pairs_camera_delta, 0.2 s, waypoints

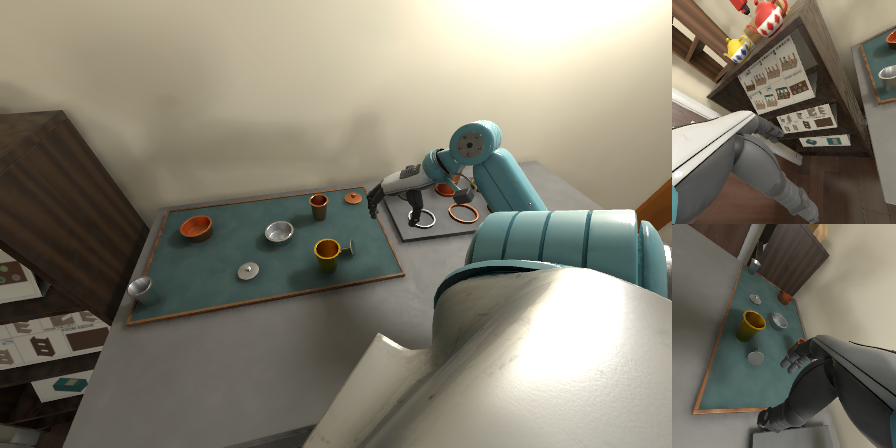R 129 -16 591, 0 70 72, -94 -25 25, 70, tips 15 5 124, 21 89 125, 4 90 125. L -500 232 212, 0 71 71, 79 44 -44, 96, tips 15 12 123, 21 -106 124, 4 -106 125. Base. Head -52 45. Camera 1329, 0 -71 -71

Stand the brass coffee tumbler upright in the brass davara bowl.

R: position x=-41 y=+10 z=-13 rotation rx=-0.2 ry=-7.1 rz=-7.2 grip=+1 thumb thumb_x=+0 thumb_y=+0 thumb_z=+0 index index_x=+0 index_y=+0 index_z=+0 middle middle_x=+0 middle_y=+0 middle_z=+0 | L: position x=+0 y=+0 z=+0 rotation rx=+0.0 ry=+0.0 rz=+0.0 | head pan=+0.1 tilt=+0.0
